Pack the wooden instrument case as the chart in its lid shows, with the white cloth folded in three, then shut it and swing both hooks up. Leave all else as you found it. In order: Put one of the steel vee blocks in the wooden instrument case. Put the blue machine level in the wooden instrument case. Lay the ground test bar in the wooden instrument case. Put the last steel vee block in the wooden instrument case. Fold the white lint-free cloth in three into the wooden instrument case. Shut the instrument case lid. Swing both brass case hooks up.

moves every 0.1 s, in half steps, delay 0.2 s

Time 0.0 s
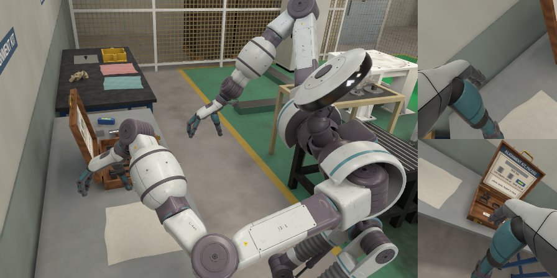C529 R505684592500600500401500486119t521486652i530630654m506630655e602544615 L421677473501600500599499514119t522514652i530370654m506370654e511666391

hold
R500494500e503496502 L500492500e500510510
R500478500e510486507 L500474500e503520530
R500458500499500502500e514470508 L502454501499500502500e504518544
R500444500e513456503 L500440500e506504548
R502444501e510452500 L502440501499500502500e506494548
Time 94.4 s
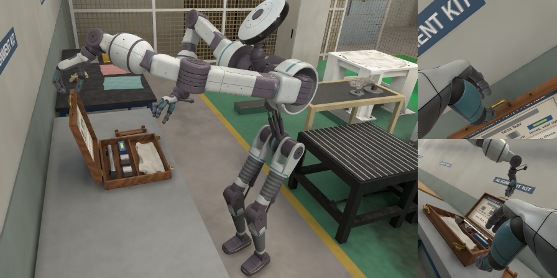C529 R440706674464571439464430439070t521512653i530603654m506603654e486587771 L355635584487599496593513534030t522466653i530415655m506417654e490598544

L495534496i500501500
L498518499
hold
hold
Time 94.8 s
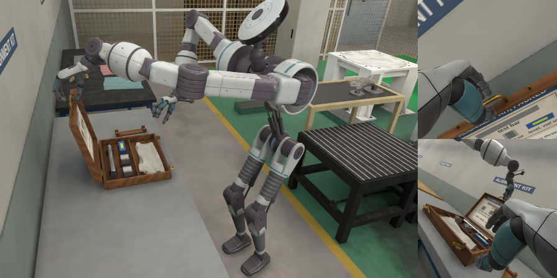C529 R440706674465571439464430439070t521512653i530603654m506603654e486587771 L354641583487599496593513535030t522467653i530417655m506417655e489602544

hold
hold
hold
L500498497
hold
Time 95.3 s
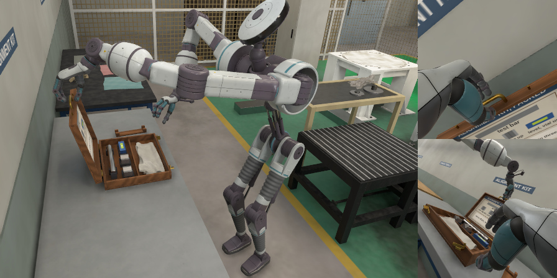C529 R440706674464571439464430439070t521512653i530603654m506603654e486587771 L354641583487599496593514535030t522467653i530417654m506417655e489602544

hold
hold
Lt500498500i500501500m500502500
Lt500495500i500505500m500506500
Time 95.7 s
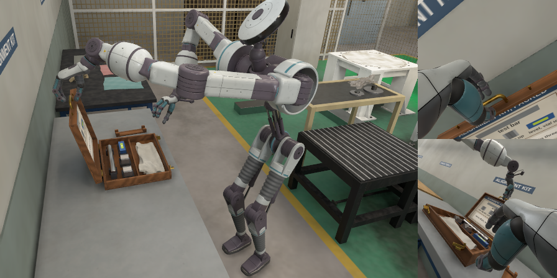C529 R440706674464571439464430439070t521512653i530603654m506603654e486587771 L354641583487599496593514535030t522467653i530417654m506417655e489602544

hold
Lt499496500i500505500m500506500
Lt499496500i500505500m500506500
Lt500496500i500505500m500506500
Lt500496500i500505500m500506500
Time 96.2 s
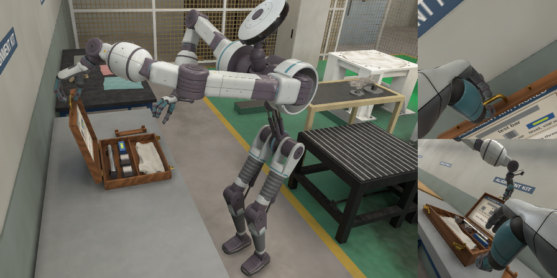C529 R440706674464571439464430439070t521512653i530603654m506603654e486587771 L354641583487599496593514535018t521462653i530422655m506423655e489602544

Lt500496500i500505500m500506500
Lt500496500i500505500m500501499
Lt500495500i500505500
Lt500499500i500501500m500503499
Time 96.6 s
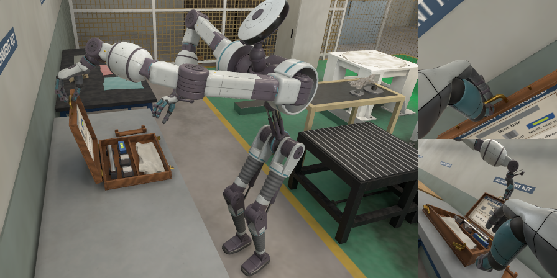C529 R440706674464571439464430439070t521512653i530603654m506603654e486587771 L354641583487599496593514535008t521457653i530429655m506429656e489602544

Lt500496499i500503499m500505499
Lt501492497i499506497m500507498
Lt501491497
L506500502499500502500
L528494509498500506500i500505498
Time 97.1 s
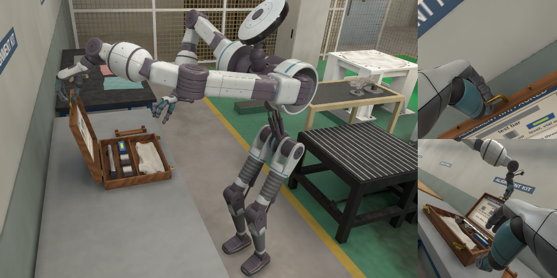C529 R440706674465571439464430439070t521512653i530603654m506603654e486587771 L354641583487599495593514535005t521456653i529430654m506430655e489602544

L555488520496500512500e530480437
L583486530495500516500e538476424
L602488538494500518500e544474423
L610494541493500520500e539484432
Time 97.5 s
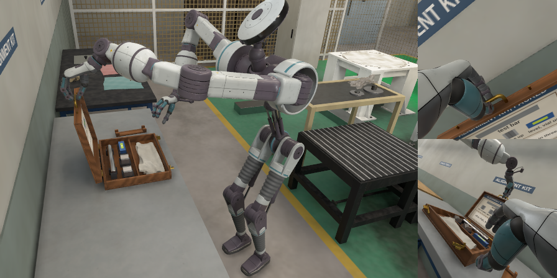C529 R440706674465571439464430439070t521512653i530603654m506603654e486587771 L366639587477597492591524534005t521456653i530430654m506430655e494599533

L607502541493500520500e535486444
L605510540494500518500e528492456
L604516542492500517500e521496469
L604524542491498518500e517500475
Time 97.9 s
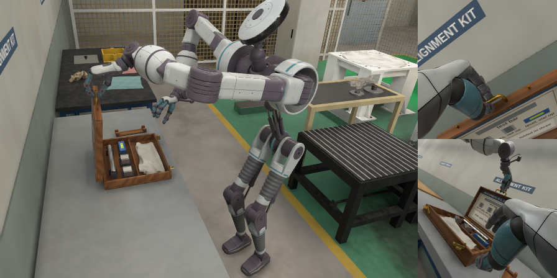C529 R440706674465571439464430439070t521512653i530603654m506603654e486587771 L385639594464593488587538532005t521456653i530430654m506430655e502596520

L604532542491498518500e509504484
L601540542493500520500e502510494
L598544540491500518500e495514504
L594552539491498518500e487520510
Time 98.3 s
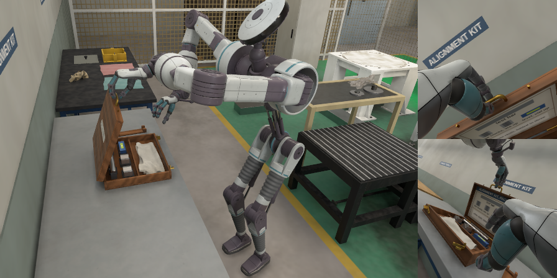C529 R440706674465571439464430439070t521512653i530603654m506603654e486587771 L406645602451585483580552530006t521457653i530431654m506431655e505597515

L589558538491498518500e480526520
L585566537493498520500e473532532
L582572538493498520500e467540540
L577578534491498518500e464556548
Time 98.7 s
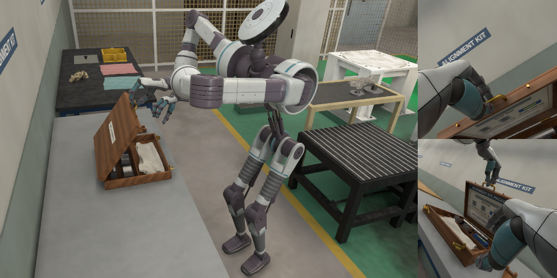C529 R440706674465571439464430439070t521512653i530603654m506603654e486587771 L426658609437575478570566527006t521457653i530431654m506431655e502603518

L569580532491498518500t501489497i500504499m500503499e468590539
L547560524493498512500e479590524
L525534514495498506500e490564513
L510518507498498503500e496540509
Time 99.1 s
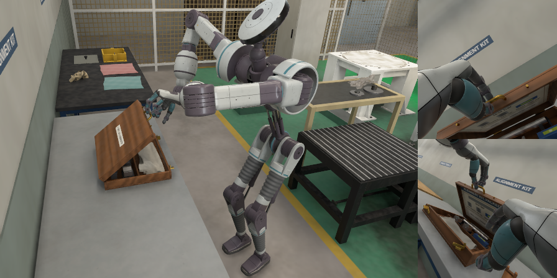C529 R440706674465571439464430439070t521512653i530603654m506603654e486587771 L439671614429566475562575523006t520457653i530431654m505430655e496618525

L508516506498500503500e498532506
L510518507498500503500e498534506
L507518510499500504500e508570496
L506518512e526630482
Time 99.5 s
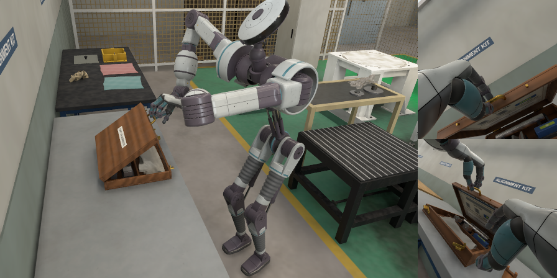C529 R440706674465571439464430439070t521512653i530603654m506603654e486587771 L441674615428564474560577522006t520457653i530431654m505430655e496625526

L508520506498500503500e547670475
L510520500496498505500e542640484
L507518500498498506500t504490497e527578498
L510526503497498508500e518552503
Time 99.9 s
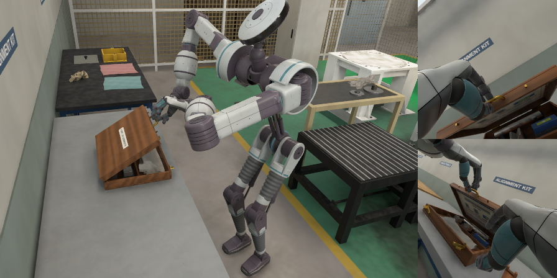C529 R440706674464571439464430439070t521512653i530603654m506603654e486587771 L443678616427563474559578522006t520457653i530431654m505430655e503652522

L524556508495500514500e530586510
L537590514494500518500e551632516
L541608516493500520500e573652520
L535608514491498521500e587646521
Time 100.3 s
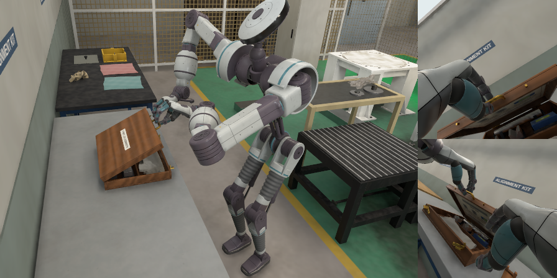C529 R440706674465571439464430439070t521512653i530603654m506603654e486587771 L449690619421554471551584519006t521457653i530431654m505430655e509670524

L527604511491500521500e591628519
L520596507491500518500e586608516
L512578504493500515500e575582514
L506560502496500512500e560562513
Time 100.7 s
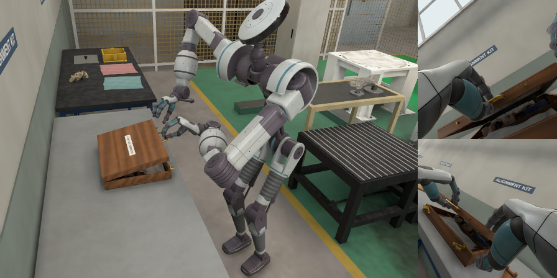C529 R440706674465571439464430439070t521512653i530603654m506603654e486587771 L455707620415543469540590515006t521457653i530431654m505431655e527696528

L502542501497500508500e546544510
L500532500498500506500e535532507
L497520500e528524506
L497514500e526520505
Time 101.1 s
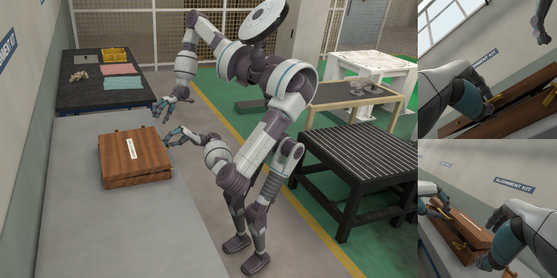C529 R440706674464571439464430439070t521512653i530603654m506603654e486587771 L456717621413536468534593513006t521457653i530431654m505431655e537706530

L497512500499500502500e525520504
L497510500e524520505
L497510500499500502500e524520505
L497508500e525518504
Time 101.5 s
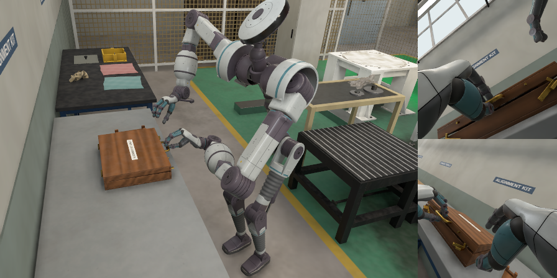C529 R440706674465571439464430439070t521512653i530603654m506603654e486587771 L456719621412535467533594513006t521457653i530431654m505431655e542711531

L497508498499500502500e524516505
L497506498e522514504
L497506500
hold
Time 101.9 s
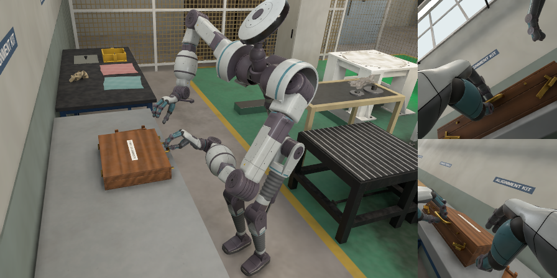C529 R440706674464571439464430439070t521512653i530603654m506603654e486587771 L456720621412534467532594512005t521456653i530430654m505430655e547714532

hold
R499512482496496502500t500498500i500503500m500502500 Lt502493498i500503499m500503499e509508502
R498526460493494502500t500495500i500506500m500506500 L500502500t500498500i500501500m500501500e519514505
R496540439489490504500t500491500i500509500m500509500 Lt500501500i500499500m500499500e524516505
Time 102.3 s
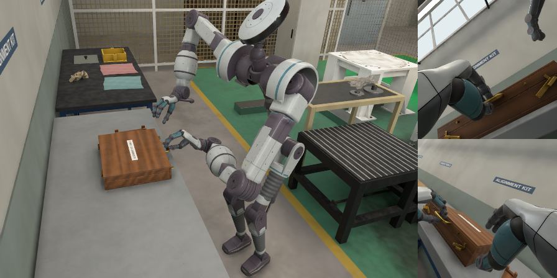C529 R440707671465570437465428439072t521511653i530604654m506604654e486588771 L456721621412534467532594512006t521456653i530429655m505429656e548715532

R493546430487488507500t500491500i500508500m500509500 L500502500e524514505
R495544434487488507500 L500502500t500501500e515510504
R497534448491492506500 L506500502t500501500i500499500m500499500e510506503
R500516470i500501500 L522492507t500504500i500497500m500497500e525516507
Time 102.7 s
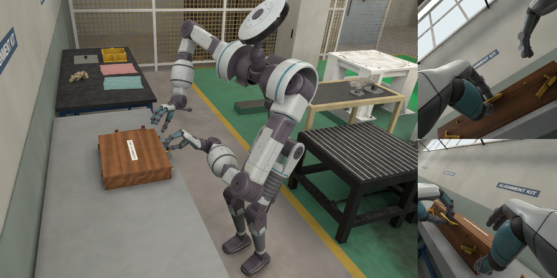C529 R439715659467563430472422443090t521503653i530613654m506614654e477607771 L456721621412534467532594512009t521457653i530428655m505428656e553718534

L541486509500502500500t500507500i500492500m500491499e549524505
R503498500 L557476491502514497500t501510500i500490499m501489498
L562470462504530491500t501512500i500489500m501489499
L546478427504542485500t500512500i500489500m500490500e555420343
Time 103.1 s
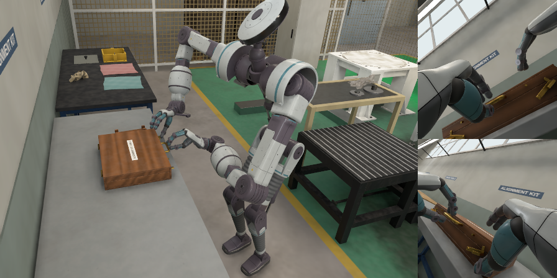C529 R439717656467561428474421444092t521501653i530614654m506614654e475611770 L464718622411535470534593511022t521463653i530421655m505420655e561721532

L521486403502548484500t500512500i500489500m500490500e552382320
L501492390502552481500t500511500i500489500m500490500e552350316
L492496388499554479500t500512500i500489500m500489500e557328330
L489496389497556478500t500512500i500489500m500489500e562322353
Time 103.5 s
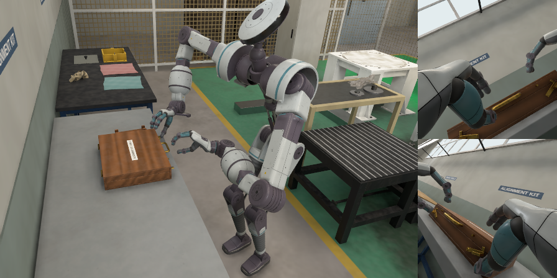C529 R439717655467562428474421444092t521501653i530614654m506614654e475611770 L469715603412548504548588498054t521479653i530405654m506405654e571700498

L485496388496554479500t500512500i500489500m500489500e567330383
L485504398497544480500t500511500i500489500m500489500e561366421
L486506416498532486500t500511500i500489500m500489500e548410454
L490510447499520492500t500507500i500493500e528452476
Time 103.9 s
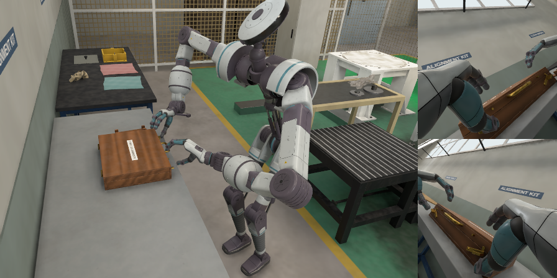C529 R439717655467562428474421444092t521501653i530614654m506614654e475611770 L467716583425559529555581478082t521494653i530391655m506391655e583668474

L495504476t500503500
hold
hold
hold
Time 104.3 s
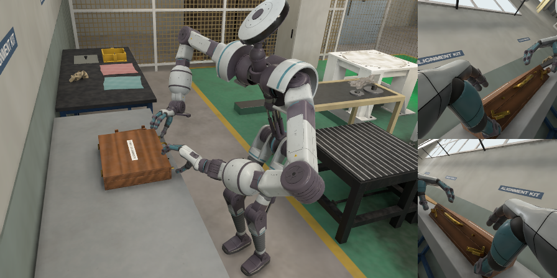C529 R439717655467562428474421444092t521501653i530614654m506614654e475611770 L466717579428561534555579475092t521499653i530386655m506386654e587662471

hold
hold
hold
R501500498
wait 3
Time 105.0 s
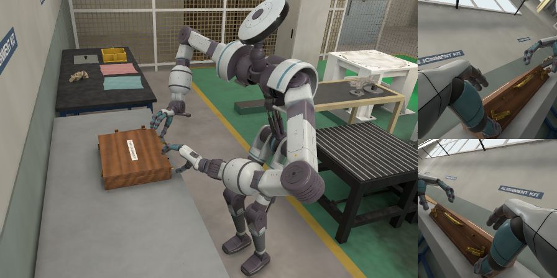C529 R439717655467562428474421444092t521501653i530614654m506614654e475611770 L466717579428561533555579475092t521499653i530386655m506386654e587662471

R488506489 L486510499
R480510477 L471518498
R481504468 L467512507500502500500
R491492468 L472496517
R503476470 L483478522e469492501
